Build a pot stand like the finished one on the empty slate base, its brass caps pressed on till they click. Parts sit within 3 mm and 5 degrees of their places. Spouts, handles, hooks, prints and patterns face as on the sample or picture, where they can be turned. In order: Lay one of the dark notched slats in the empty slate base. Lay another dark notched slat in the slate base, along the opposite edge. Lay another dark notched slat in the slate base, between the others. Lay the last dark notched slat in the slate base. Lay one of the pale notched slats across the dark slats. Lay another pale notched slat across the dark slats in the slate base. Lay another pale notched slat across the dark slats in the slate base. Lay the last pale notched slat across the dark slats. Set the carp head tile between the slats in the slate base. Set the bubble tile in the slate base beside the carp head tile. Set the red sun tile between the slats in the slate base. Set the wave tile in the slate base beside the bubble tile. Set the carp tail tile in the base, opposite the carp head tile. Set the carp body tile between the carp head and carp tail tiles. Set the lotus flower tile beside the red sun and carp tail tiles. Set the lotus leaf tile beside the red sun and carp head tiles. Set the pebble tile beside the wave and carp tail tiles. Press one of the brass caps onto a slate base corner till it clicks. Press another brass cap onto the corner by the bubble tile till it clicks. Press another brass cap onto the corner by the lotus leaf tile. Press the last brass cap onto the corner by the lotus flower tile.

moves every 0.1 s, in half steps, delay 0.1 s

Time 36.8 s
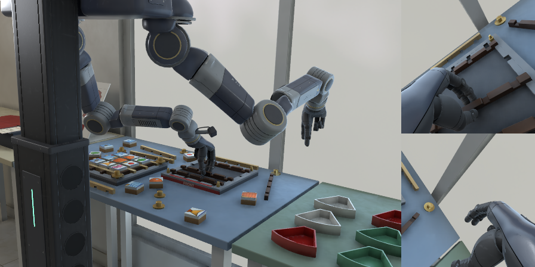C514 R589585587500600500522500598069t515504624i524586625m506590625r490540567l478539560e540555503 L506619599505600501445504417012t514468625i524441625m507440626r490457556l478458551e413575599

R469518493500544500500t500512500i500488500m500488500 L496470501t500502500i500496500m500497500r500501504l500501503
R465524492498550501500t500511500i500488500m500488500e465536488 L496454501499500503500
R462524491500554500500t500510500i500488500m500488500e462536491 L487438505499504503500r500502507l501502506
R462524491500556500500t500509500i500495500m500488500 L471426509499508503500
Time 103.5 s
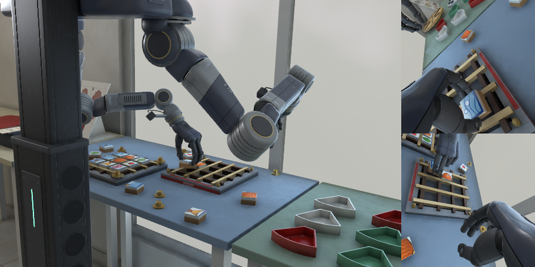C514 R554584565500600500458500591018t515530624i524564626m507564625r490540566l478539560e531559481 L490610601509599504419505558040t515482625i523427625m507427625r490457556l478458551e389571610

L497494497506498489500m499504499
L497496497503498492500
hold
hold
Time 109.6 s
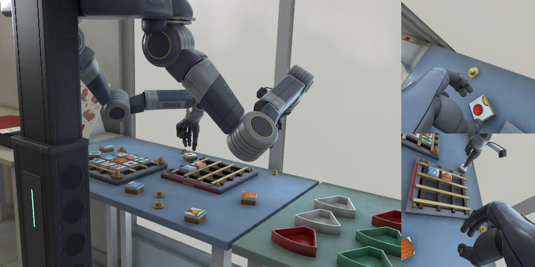C514 R554584565500600500458500591018t515530624i524564626m507564625r490540566l478539560e531559481 L491611653500600500542500409049t515485625i524421626m506421626r490460566l479461559e425565608

L496520500
L497524499500500500500
L497524499
L497522499
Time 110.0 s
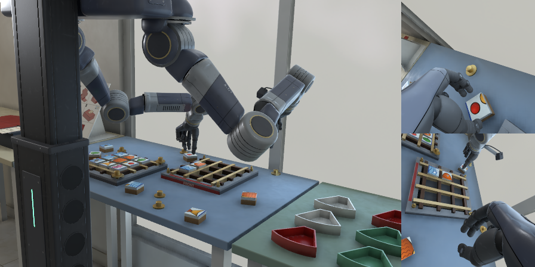C514 R554584565500600500458500591018t515530624i524564626m507564625r490540566l478539560e531559481 L490615653500600500542500409049t515485625i524421626m506421626r490460566l479461559e425565607

L496516500
L496510500
L498506501
L497502499
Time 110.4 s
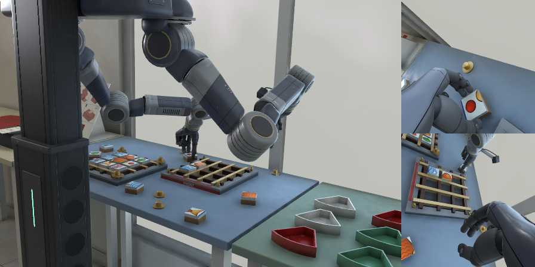C514 R554584565500600500458500591018t515530624i524564626m507564625r490540566l478539560e531559481 L490619653500600500542500409049t515485625i524421626m506421626r490460566l479461559e425566606

hold
hold
Lt500496500i500504500m500505500
Lt500495500i500505500m500506500
Lt500495500i500505500m500506500
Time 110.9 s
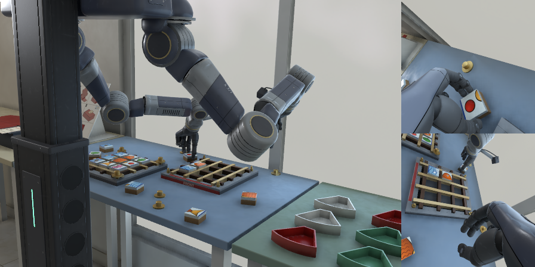C514 R554584565500600500458500591018t515530624i524564626m507564625r490540566l478539560e531559481 L490620653500600500542500409047t515484625i524422626m506422626r490460566l479461559e425566606

Lt500500499i500502500m500503500
Lt500495499m500502499
Lt500490498i500503499m500503498r500500497l500499498
L498496501i500504499l501500497
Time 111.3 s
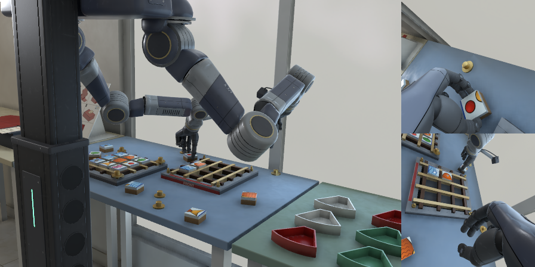C514 R554584565500600500458500591018t515530624i524564626m507564625r490540566l478539560e531559481 L490620653500600500542500409042t515483624i524426626m506426626r490460566l479461559e425566606

L498488501m500505499r500500497l501500497
L497476499r500500497l501499498
L499458496500504500500r500500497l500500498
L502442493500512500500t501491499r500500497l500500498e493492514
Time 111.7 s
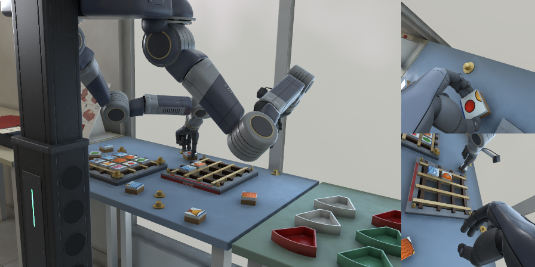C514 R554584565500600500458500591018t515530624i524564626m507564625r490540566l478539560e531559481 L490617653500600500542500409041t515481624i524426625m507426625r490460562l479461556e425566607

L511442485500532500500e482498514
L518452476500552500500r500499497l500499498e471508509
L521470466500566500500
L524486463500574500500
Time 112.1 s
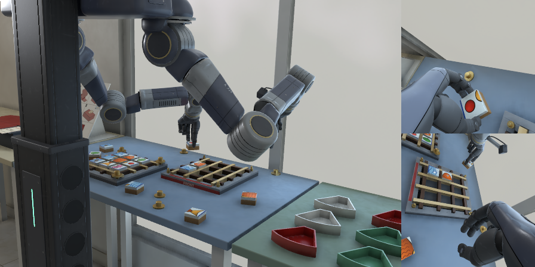C514 R554584565500600500458500591018t515530624i524564626m507564625r490540566l478539560e531559481 L493606650500600500520500402041t515481624i524426625m507426625r491460559l479460554e421566609

L526494462500578500500r499499499l500499498
L528498463500578500500
L528500463499578498500e465506505
L526500462499578498500r500499499l500499499e467502509
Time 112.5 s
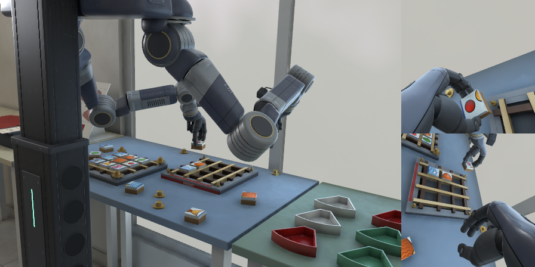C514 R554584565500600500458500591018t515530624i524564626m507564625r490540566l478539560e531559481 L499604642499600500462500408041t515481624i524426625m507426625r490458557l478459551e412570608

L524498463500576496500e471500509
L524498463502576495500e477496513
L524498463503578492500e481490518
L524498463503578492500
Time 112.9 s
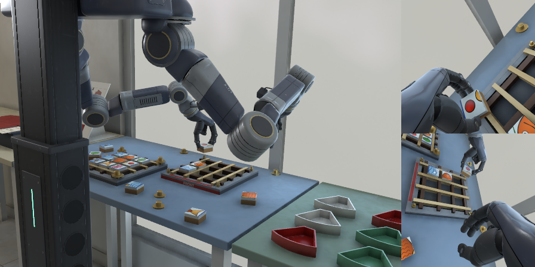C514 R554584565500600500458500591018t515530624i524564626m507564625r490540566l478539560e531559481 L506604632503600501413503452041t515481624i524426625m507426625r490458556l478458551e405569611

L524500463505578491500
L527500464507578491500
L525500464508576493500
L524502463509576494500
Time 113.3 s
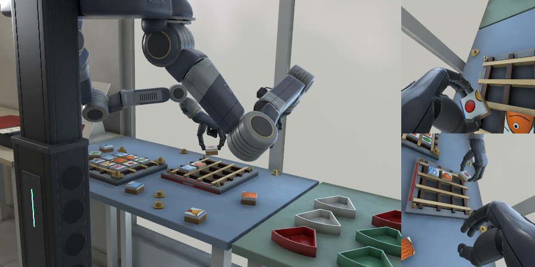C514 R554584565500600500458500591018t515530624i524564626m507564625r490540566l478539560e531559481 L512604625509600502400509502041t515481624i524426625m507426625r490458556l478458550e405566616

L523508465509568494500
L519514471509558494500
L510520481505538496500
L503522492501518497500
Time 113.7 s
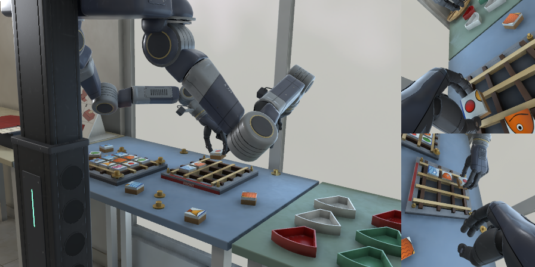C514 R554584565500600500458500591018t515530624i524564626m507564625r490540566l478539560e531559481 L518607617514599503417510555041t515481624i524426625m507426625r490458556l478458550e415560619

L497514497501506497500
hold
hold
hold
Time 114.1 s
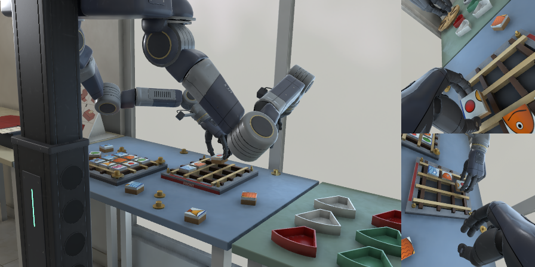C514 R554584565500600500458500591018t515530624i524564626m507564625r490540566l478539560e531559481 L518609616516599503420511559041t515481624i524426625m507426625r490458556l478458550e415560618

L500502500
L503506501499500498500
L501508502
L498510501
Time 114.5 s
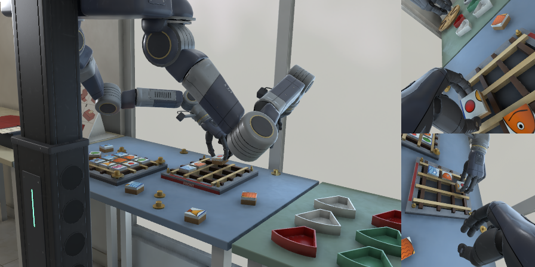C514 R554584565500600500458500591018t515530624i524564626m507564625r490540566l478539560e531559481 L519611617516599502420512559041t515481624i524426625m507426625r490458556l478458550e416561618

L493508498
L490506497500502500500
L494506500500502506500
L500506500499500513500
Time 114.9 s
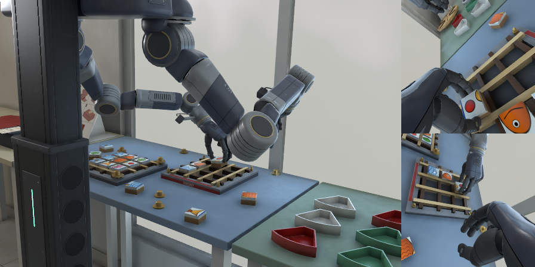C514 R554584565500600500458500591018t515530624i524564626m507564625r490540566l478539560e531559481 L518613616516599502420511559041t515481624i524426625m507426625r490458556l478458550e416561617

L504508500498500516500
L504510500498500516500
L504508500496500512500
L502508499499500509500
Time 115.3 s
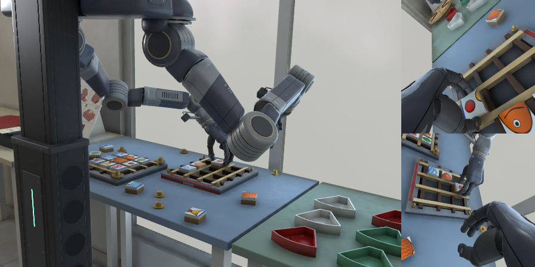C514 R554584565500600500458500591018t515530624i524564626m507564625r490540566l478539560e531559481 L519615617504600500419503559041t515481624i524425625m507426625r490458556l478458550e422557618

hold
hold
hold
L498498501t502492499i499505499r500499500
Rt500496500i500504500m500504500 Lt501494499i499504499m500504499
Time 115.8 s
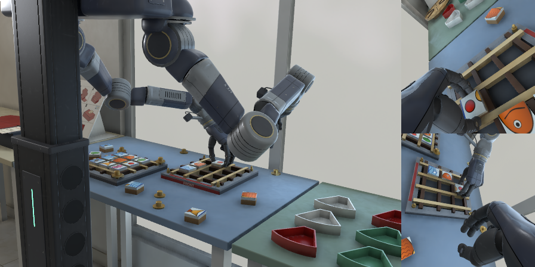C514 R554584565500600500458500591018t515530624i524564626m507564625r490540566l478539560e531559481 L519616617501600500419501559041t515481624i524425625m507426625r490458556l478458550e425556618

R489500500502496499500t500487500i500513500m500512500 Lt500498500i500501500m500501500r499500500
R478502500502488499500t500485500i500514500m500514500 L497496499t499500500i500499500m500499500r500501500
R463506498500478500500t500489500 L497488499t499502500i500497500m500497500
R445510498500468500500 L497476499t500503500i500496500m500496500
